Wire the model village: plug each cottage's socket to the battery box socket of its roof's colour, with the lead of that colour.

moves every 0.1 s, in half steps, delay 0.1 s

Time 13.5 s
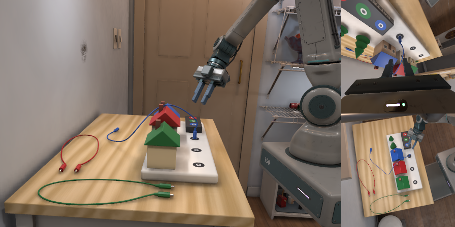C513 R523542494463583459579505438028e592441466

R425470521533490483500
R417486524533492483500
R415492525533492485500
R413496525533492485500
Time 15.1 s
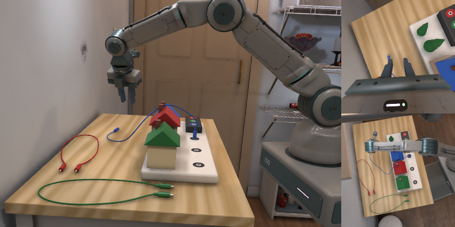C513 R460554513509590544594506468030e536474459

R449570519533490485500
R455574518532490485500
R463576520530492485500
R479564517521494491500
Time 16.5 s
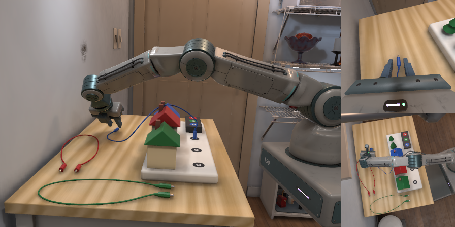C513 R449577520517571568597500476030e519508454

R501510506
R503510505
R503510503
R500510502
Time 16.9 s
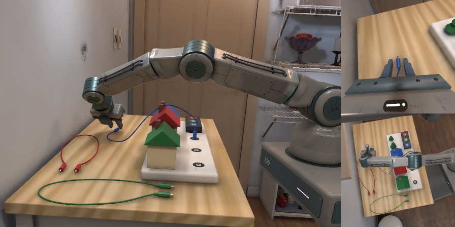C513 R449579521517571568597500476030e518508454

R500510500
R500512500
R500510500
R500510500
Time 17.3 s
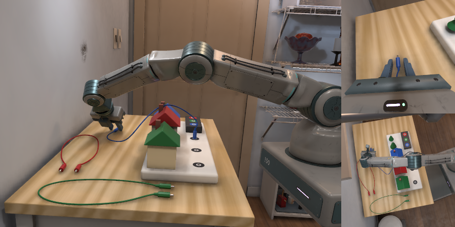C513 R449581521517571568597500476030e518510454

R500510500
R500512500
R500500500
hold
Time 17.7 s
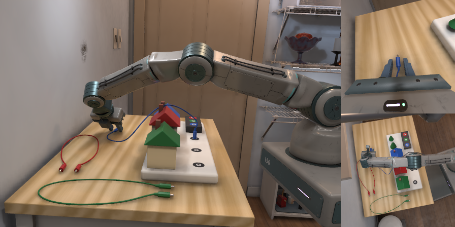C513 R449582521516571569597501476029e518510454

hold
hold
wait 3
R500500500502500500470
hold
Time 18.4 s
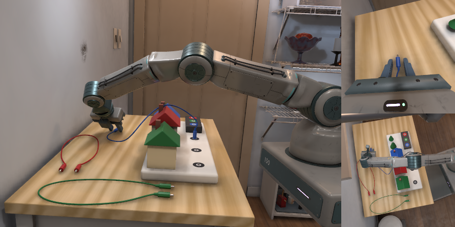C513 R449582521517571568597500476030e518510454

hold
hold
hold
hold
R500484500498500500500
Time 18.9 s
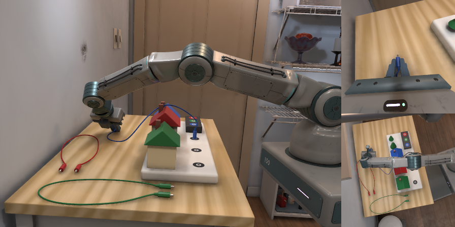C513 R449582521517570569597500477011e518510454

R502466500495502503500
R512440499486508511500
R526426498478512519500
R538420496472516522500
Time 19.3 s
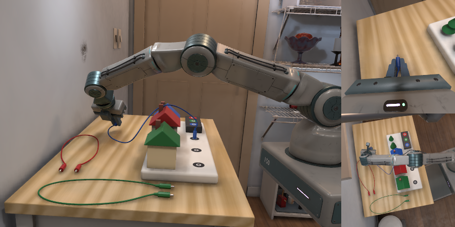C513 R451573521515576564596504473011e520504455

R549426491470516523500
R556434492470518523500
R559436491470518523500
R561438491470516523500
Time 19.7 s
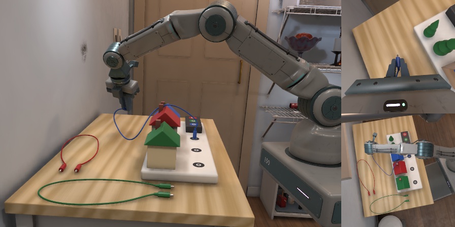C513 R461559520507589546591513460011e531481459

R563440490470516523500
R568442491470518523500
R568444491470518523500
R570448491472516522500
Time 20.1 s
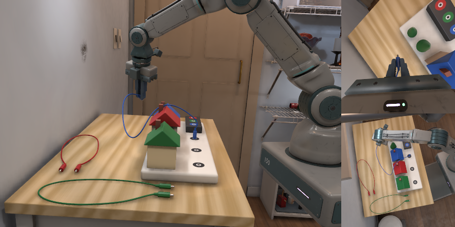C513 R474546517495596526582519447011e548462463

R574454490472516520500
R577462489470516521500
R580468491470516523500
R584478490470516523500
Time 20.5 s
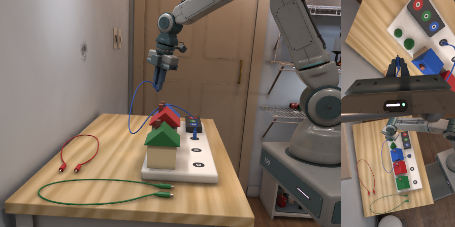C513 R492537515479598505571519432011e573447467

R586488490470516523500
R584498490470516523500
R584504490470516523500
R581518488470518523500
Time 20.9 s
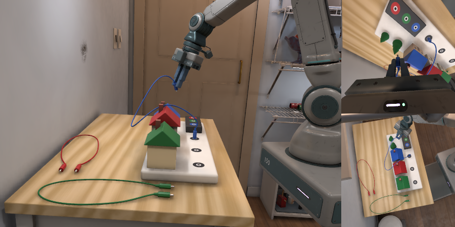C513 R510536512462592489559515421011e590442466

R577532489472518522500
R560554493472516522500
R540570495470516523500
R522582497472516520500
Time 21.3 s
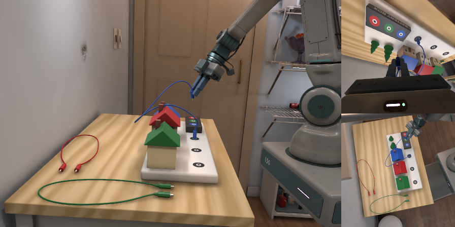C513 R523546510445580477547507412011e593441469

R512580499476514520500
R506566501485510514500
R500546502492506508500e461522537
R500524500
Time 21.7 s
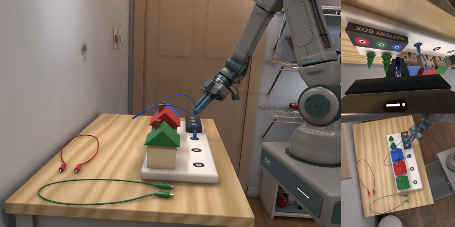C513 R524560510435571472540500408011e584446481

R500508498
hold
hold
hold
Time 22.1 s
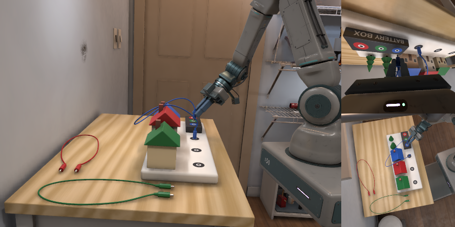C513 R524561510435571472540500408011e583447481

hold
hold
hold
hold
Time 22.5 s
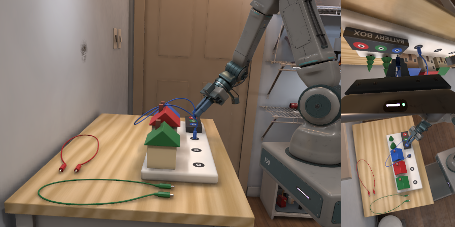C513 R524561510435571472540500408011e583447481

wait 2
R500506500
R500512500
R500514500
R500514500
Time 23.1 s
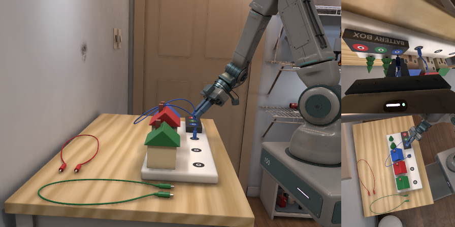C513 R524563510435571472540500408011e582448483

R500514500
R500516500
R500516500
R500518500
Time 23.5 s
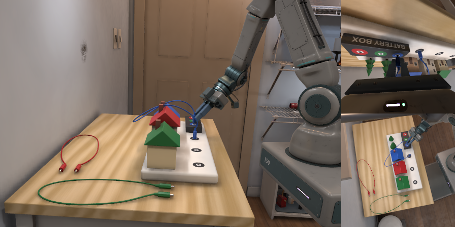C513 R524566510435570472540500408011e580449485

R500520498
R500522498
hold
R500518498
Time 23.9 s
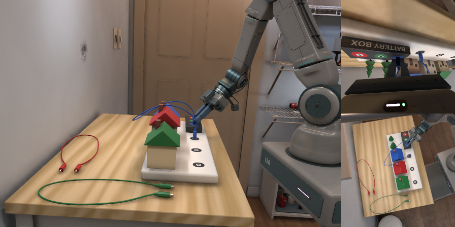C513 R524567510434569472540500408011e579450486

hold
hold
R500510500
R500502500501500494516
hold
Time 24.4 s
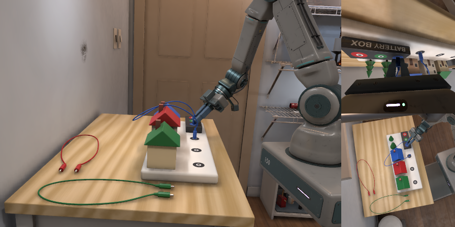C513 R524567510434569471540500408011e579450486

R500500500
hold
R502494502
R509478504502500498500
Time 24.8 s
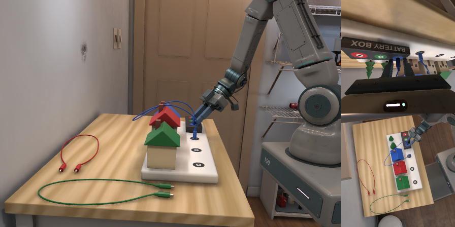C513 R524567510435571471540500408027e579450486

R516456507503500495500
R519426504505500487500
R515408495509502476500
R500412461512502469500
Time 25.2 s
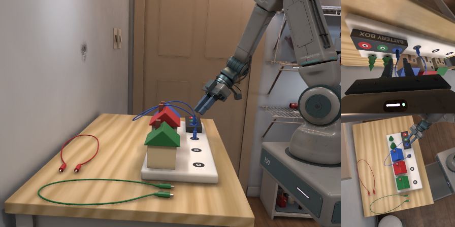C513 R528553511442578475539499408027e590443473

R485430430512502469500
R474448409511502467500
R471458404511502467503
R468466401512502469500
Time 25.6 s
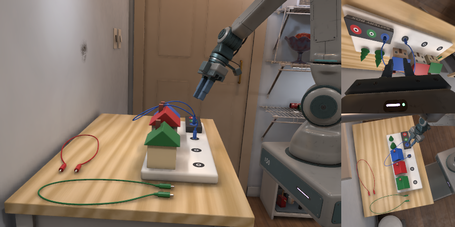C513 R523541494461590482538498407030e603439459

R468474399510504469500
R467478397509504467500
R467482397511504467500
R467488395511502467500
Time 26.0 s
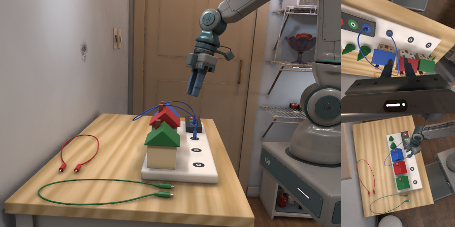C513 R517536476480597489536497407030e603439456

R467492395512502469500
R467496395512504469500
R466498393512504469503
R466500393512504469500
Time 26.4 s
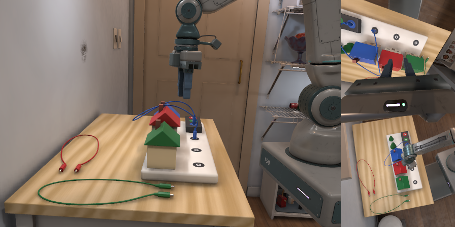C513 R508534451505600499533497406031e586441453

R464500393509502467500
R465500395509502467500
R465504395512502469500
R468520399512502469500
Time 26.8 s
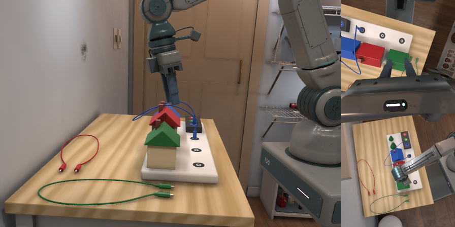C513 R502534432525597505531497405033e570447449

R471538406512502469500
R476566427510502469500
R483590450510502469500
R493606477512504469500
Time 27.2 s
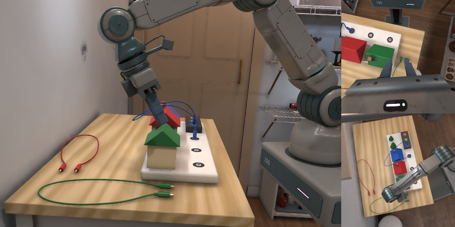C513 R495547413549586513529498404033e544467436

R499610494512504469500
R504610501510502471500
R509604502509502476500
R509580504505502485500
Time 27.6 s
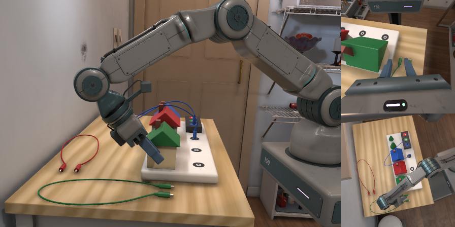C513 R496567412565574518527500404033e533483432

R509550504503500493500
R505522503
R502508500
hold
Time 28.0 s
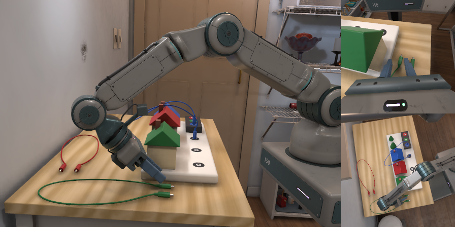C513 R497576413568571519526500404033e528492430

hold
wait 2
R502500500
R506504499
R508506498
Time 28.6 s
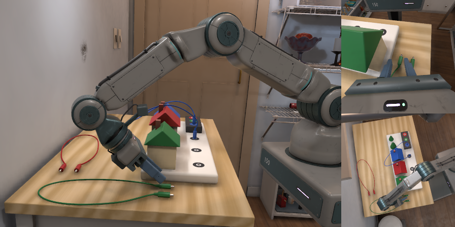C513 R497576413568571519526500404033e528491430

R510506500
R510506500
R508506498
R506506499
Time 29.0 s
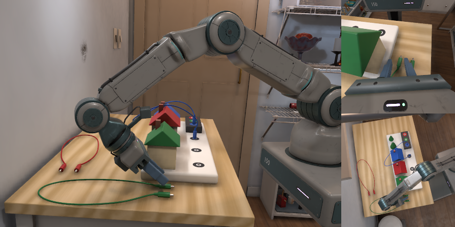C513 R499578413568571519526500404033e528491430

R504508499
R502510500
R500500500
R502498500
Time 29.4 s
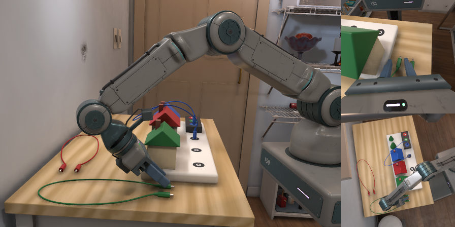C513 R499579412568571519526501404033e528491430

hold
hold
hold
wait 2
R500502500500500500467
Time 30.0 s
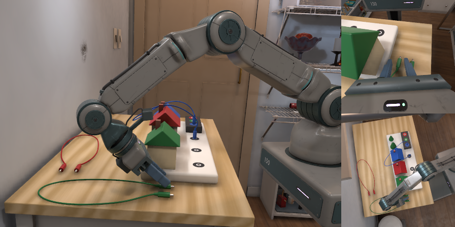C513 R500578412568571519526500404033e529490430

hold
hold
hold
hold
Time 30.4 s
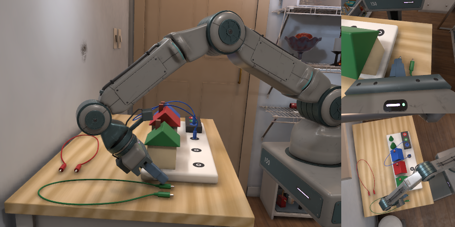C513 R500579412568571519527501404000e528491430

hold
R500498500501496494530
R500494498502492489500
R498494498504490489500
R498496500502492489500
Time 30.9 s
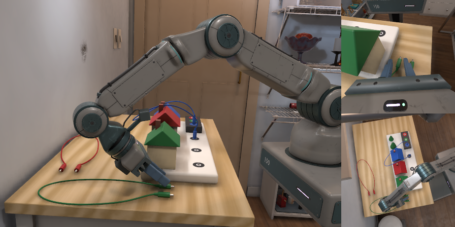C513 R499578412571567522530500405030e528493429

R500498500501494494500
R500500500502498498500
hold
hold
